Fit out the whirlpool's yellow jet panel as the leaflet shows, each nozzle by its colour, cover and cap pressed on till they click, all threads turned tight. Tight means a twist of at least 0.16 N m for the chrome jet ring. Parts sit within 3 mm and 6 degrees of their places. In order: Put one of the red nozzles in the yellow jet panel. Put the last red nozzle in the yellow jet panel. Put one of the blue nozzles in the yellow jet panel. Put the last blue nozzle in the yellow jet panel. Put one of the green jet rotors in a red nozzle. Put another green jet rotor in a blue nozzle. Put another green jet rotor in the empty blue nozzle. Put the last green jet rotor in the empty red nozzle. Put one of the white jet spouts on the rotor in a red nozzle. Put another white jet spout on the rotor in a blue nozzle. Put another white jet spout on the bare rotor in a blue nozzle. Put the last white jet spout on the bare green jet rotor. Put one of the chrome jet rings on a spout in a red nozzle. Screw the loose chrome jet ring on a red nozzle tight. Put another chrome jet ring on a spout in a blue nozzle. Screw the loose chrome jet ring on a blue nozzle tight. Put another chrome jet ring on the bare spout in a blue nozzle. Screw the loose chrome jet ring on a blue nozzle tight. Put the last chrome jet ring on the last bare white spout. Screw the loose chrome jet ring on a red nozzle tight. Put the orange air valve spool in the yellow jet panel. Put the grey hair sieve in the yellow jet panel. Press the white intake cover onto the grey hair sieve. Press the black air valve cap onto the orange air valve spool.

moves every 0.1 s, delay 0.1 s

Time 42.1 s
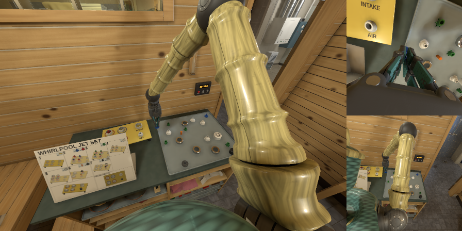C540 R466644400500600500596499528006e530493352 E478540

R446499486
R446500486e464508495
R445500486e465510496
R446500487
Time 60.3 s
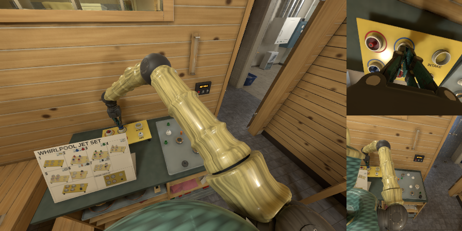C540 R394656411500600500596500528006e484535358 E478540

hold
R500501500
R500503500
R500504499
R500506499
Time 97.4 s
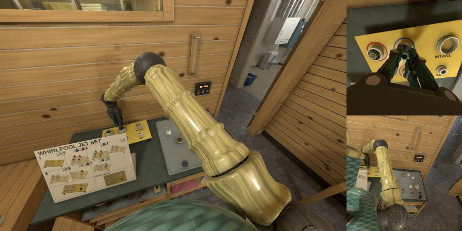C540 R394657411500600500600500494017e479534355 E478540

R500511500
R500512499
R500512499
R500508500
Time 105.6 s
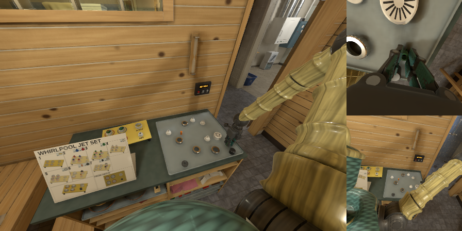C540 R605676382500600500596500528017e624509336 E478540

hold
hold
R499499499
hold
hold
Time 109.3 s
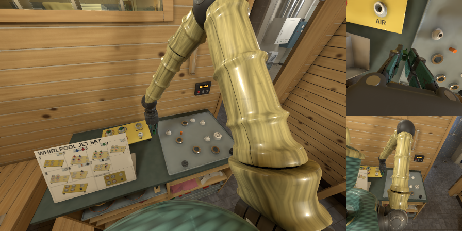C540 R463646386500600500596500528017e526490349 E478540

R444499502e465514501
R444500501e465515500
R444500501501500500500e465516499
R444499502
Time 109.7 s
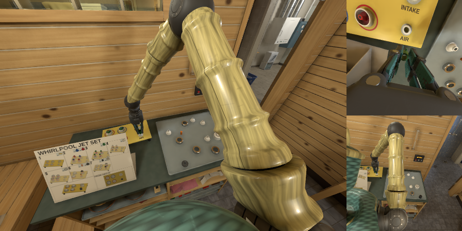C540 R435646387500600500596500528017e507498349 E478540

R444500502
R448504502
R452509501
R460514501e474525502
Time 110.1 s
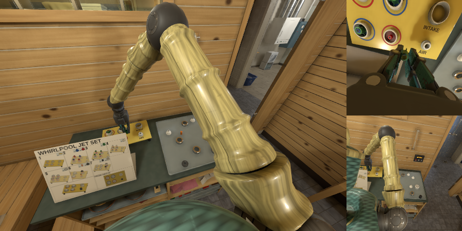C540 R413648387501600500596499528017e492507348 E478540

R470517501e480524504
R482515501e486517502
R490511501
hold
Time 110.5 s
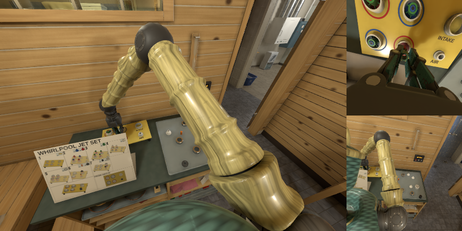C540 R403654387500600500596500528017e485515349 E478540

R500501500
hold
hold
hold
hold
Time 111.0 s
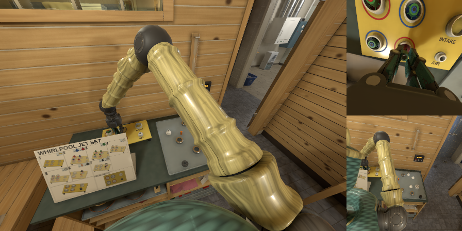C540 R403655388500600500596500528017e485516349 E478540

R500500500
hold
hold
R500500500
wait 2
R500501500
R500502500
R500503500
R500505500
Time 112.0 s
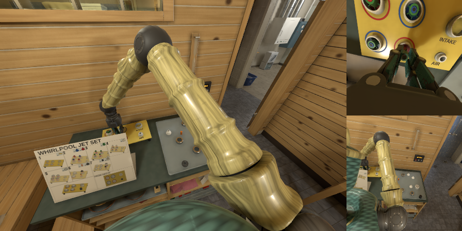C540 R403655388500600500596500528017e485516349 E478540

R500508500
R500509500
R500511500
R500512500
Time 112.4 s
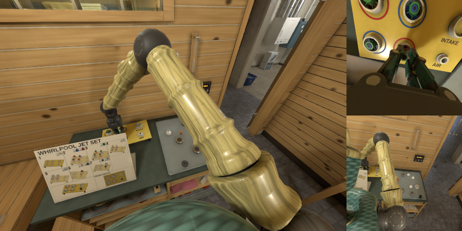C540 R403659388500600500596500528017e483519350 E478540

R500512500
R500511501
R500508500
R500505500
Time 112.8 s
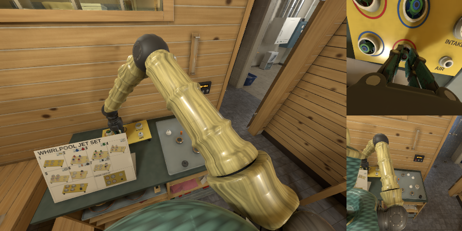C540 R403664388500600500596500528017e482522351 E478540

R500502500
hold
hold
R500501500500500500531
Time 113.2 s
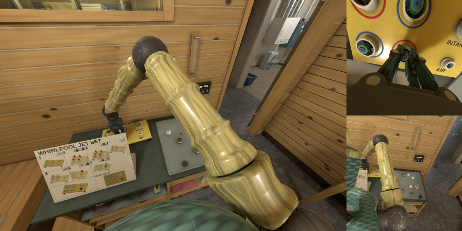C540 R403665388500600500596500528017e482522351 E478540

hold
hold
R500499500
hold
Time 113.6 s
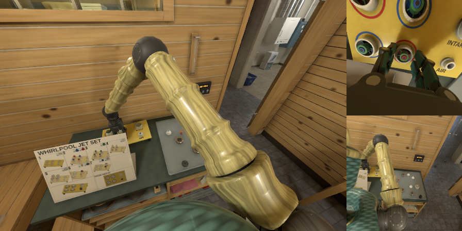C540 R403665388500600500596500528048e482522351 E478540

hold
hold
R500494500
R501487500
R505478500
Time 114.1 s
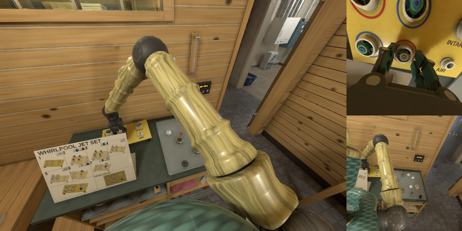C540 R403663388500600500596500528048e483520350 E478540

R510472502
R520471505e523477501
R530475507499500500510
R539483511
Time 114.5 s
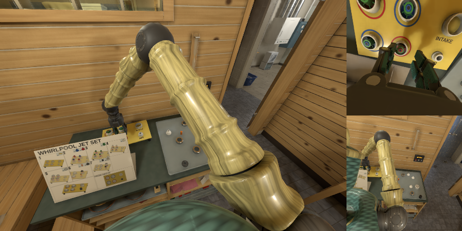C540 R410652390500600501596500528048e492511350 E478540

R546491513
R549497513e535487509
R551499514e536489509
R552500515e536491508
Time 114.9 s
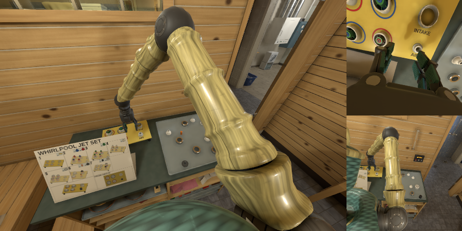C540 R429649395499600500596501528058e507505353 E478540

R552500514e536492507
R550499514e536493507
R550500514e536494506
R552500514e536495505
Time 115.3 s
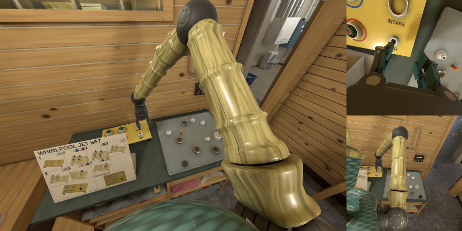C540 R451649402499600500596501528058e523501357 E478540

R552500514e537495505
R551502514e536498505
R549507513e533501505
R544515512e527507507
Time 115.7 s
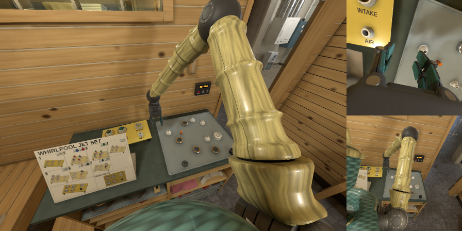C540 R474649408499600500596501528058e538501359 E478540

R537522511e520511510
R528528508e511516511
R519529506e503516511
R510523503e498513508
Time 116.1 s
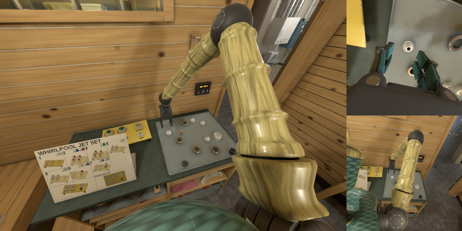C540 R488659412500600499596501528058e544507363 E478540

R504515501e496509505
R502507499e497504502
Re499501501
R500500500
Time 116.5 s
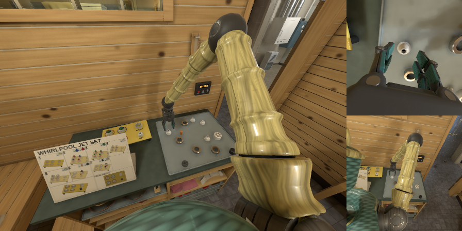C540 R490665412500600500596500528058e544509365 E478540

hold
hold
hold
R499499499
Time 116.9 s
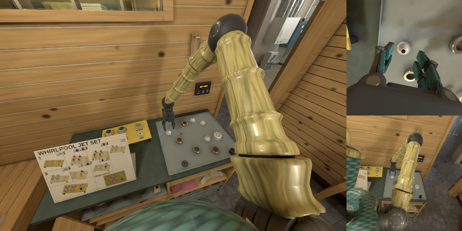C540 R490665412500600500596500528058e544510365 E478540

hold
hold
hold
R499505500
R499511499
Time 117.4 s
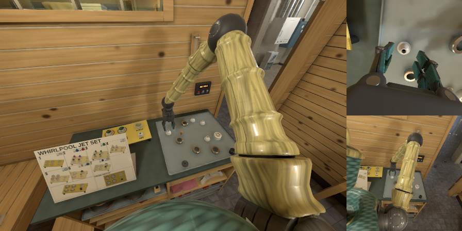C540 R490665412500600500596500528058e543510365 E478540

R499518499
R499522500
R499523500
R499520500
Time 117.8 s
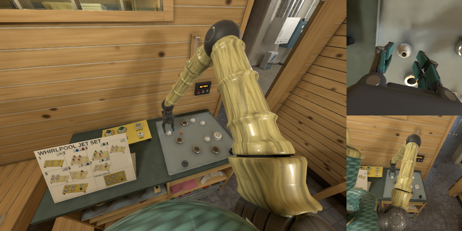C540 R490674412500600499596500528058e540516368 E478540

R499512500
R500506500
R500502500
hold
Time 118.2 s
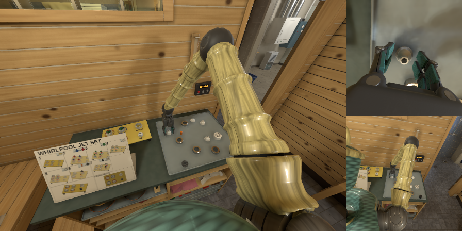C540 R490679412500600500596500528058e538518369 E478540

hold
R500499499500500500460
R500499499500500500460
R500500500500500500460
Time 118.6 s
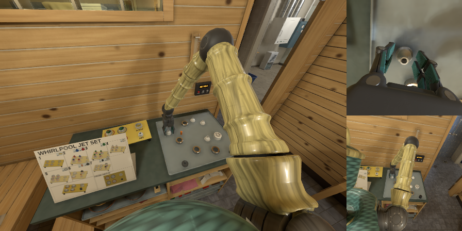C540 R490679412500600500596500528037e538518369 E478540

R500500500500500500463
hold
hold
R499494500e504497499
R499487500e506492496
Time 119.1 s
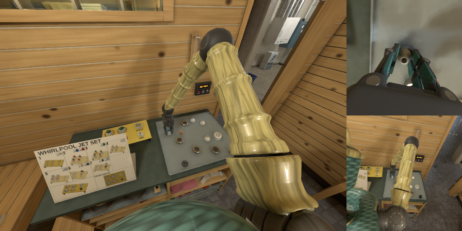C540 R490678412500600500596500528032e539518369 E478540

R499475500e508483492
R497465499e510477488
R492457498e510474486
R486456497e506475485
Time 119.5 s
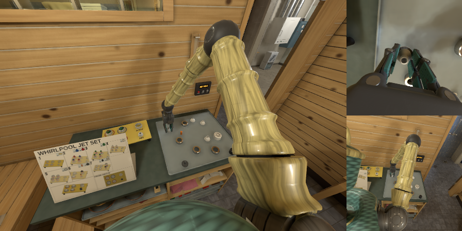C540 R489667412500600500596500528032e542509364 E478540

R477459498e497478486
R468467498e488485489
R459478497e479493493
R453486496e472499496
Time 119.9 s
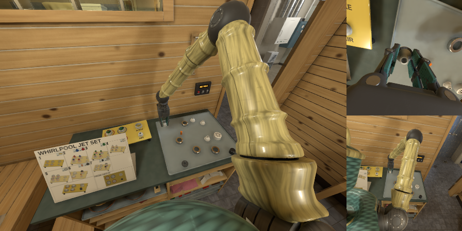C540 R478651411500600500596500528032e538502360 E478540

R449493496e467504498
R447497496e465508499
R447499496e464510499
R447500496e464511498
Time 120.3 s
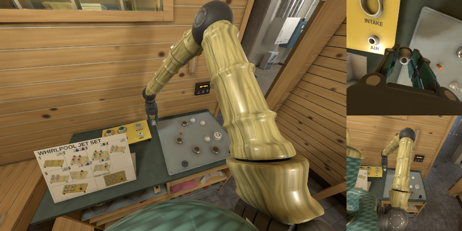C540 R456648410500600499596500528032e523505359 E478540

R447499495e464512498
R448500495e465513497
R447499496e464514496
R447500496e465516496
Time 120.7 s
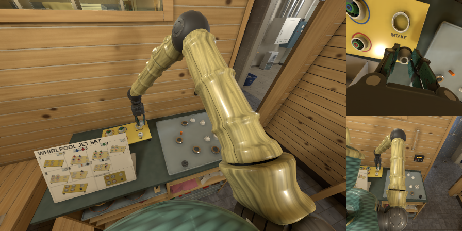C540 R433648408500600499596500528032e507511357 E478540

R447500496e465518495
R448500496e465519494
R448500495e466520493
R448499496e466522493
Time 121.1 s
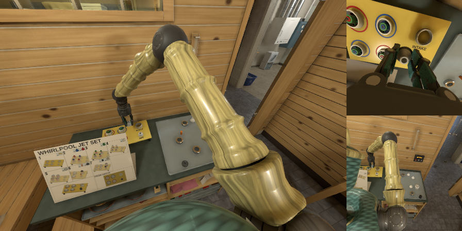C540 R410648406500600499596500528032e492519355 E478540

R447500496e465524492
R448501496e466526491
R451505496501500500500e466530491
R455509496
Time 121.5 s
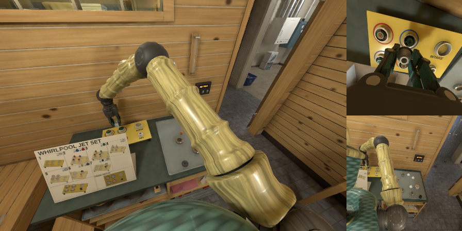C540 R391648404500600499596500528032e480528352 E478540

R463514497
R472518498
R484516499
R492512500
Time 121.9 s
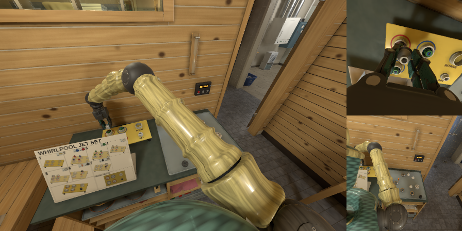C540 R373655403501600499596500528032e467544349 E478540

R497505500
hold
hold
R501500500
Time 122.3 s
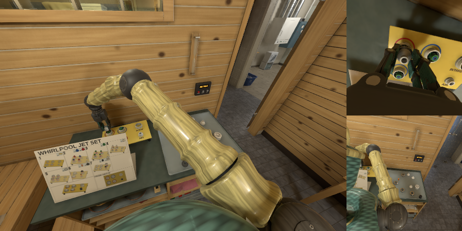C540 R372657402500600500596500528032e466545348 E478540

hold
hold
R501500500
R501500501
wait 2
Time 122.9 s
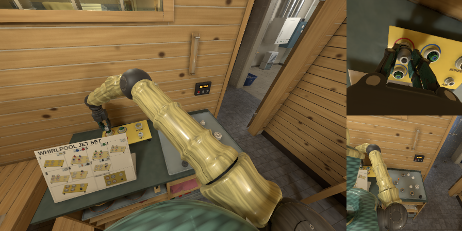C540 R372657403500600500596500528032e466545349 E478540

hold
R500501499
R500503499
R500507499
R499509499
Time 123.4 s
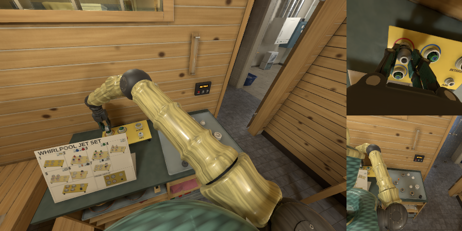C540 R372658403500600500596500528032e466546349 E478540

R499510498
R500510499
R500509499
R500507500
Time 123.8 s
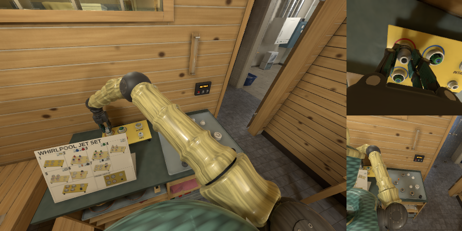C540 R372662402500600500596500528032e465549349 E478540

R500505500
hold
R500501499
hold
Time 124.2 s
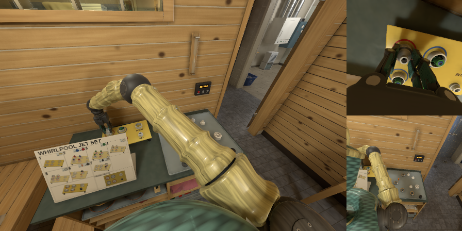C540 R372664402500600500596500528032e465550349 E478540

hold
R500501500500500500526
hold
hold
hold
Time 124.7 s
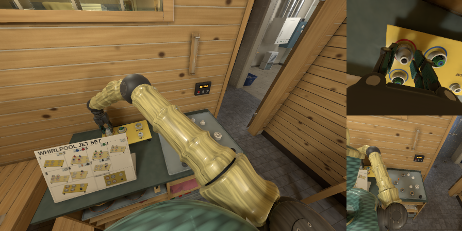C540 R372665402500600500596500528055e465550349 E478540

hold
hold
hold
R500493500
R501485500
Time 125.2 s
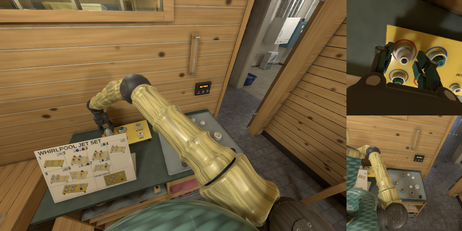C540 R372665402500600500596500528058e465550349 E478540

R503474500
R505466500e509477501
R512461503e516470503
R521463505
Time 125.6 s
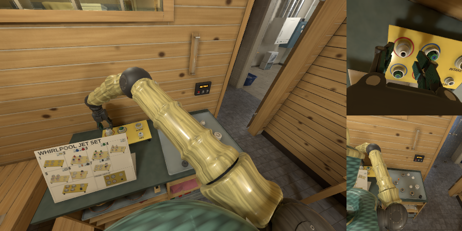C540 R374652403500600500596500528058e469539349 E478540

R532471509
R541482511
R549492514
R552497514e538478514
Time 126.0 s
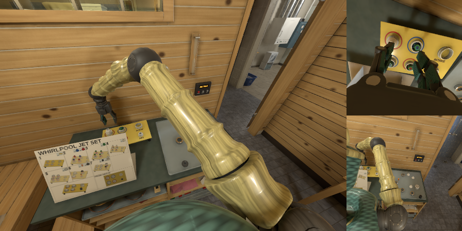C540 R388642407500600501596500528058e482525352 E478540

R554499515e540481514
R554499515e538483512
R554499515e537484511
R553500514e537486510
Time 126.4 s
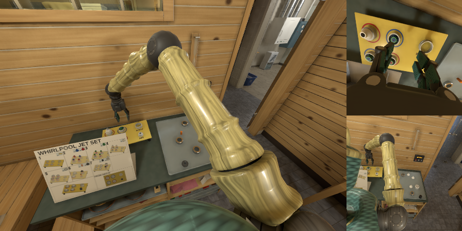C540 R408641412500600500596500528058e494518356 E478540

R553500515
R553500515
R554499515
R553500514e539493508
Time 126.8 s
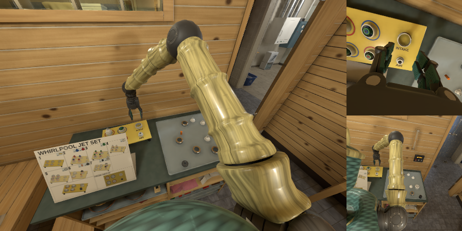C540 R434641420500600500596500528058e514511360 E478540

R554500515
R554500515
R554500515
R552500514
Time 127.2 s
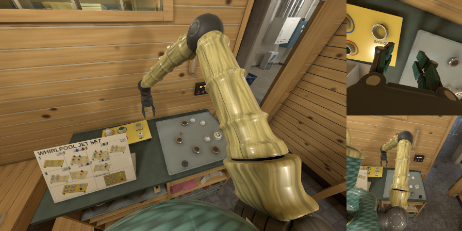C540 R458642426500600500596500528058e531509363 E478540

R553499515e540498504
R553500515
R554500515
R553500515500500500500
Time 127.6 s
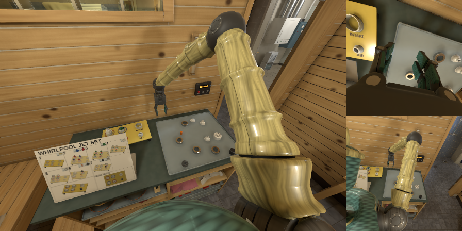C540 R478642432500600500596500528058e544508364 E478540

R552499514e539503500
R553500514
R555501515
R554500516
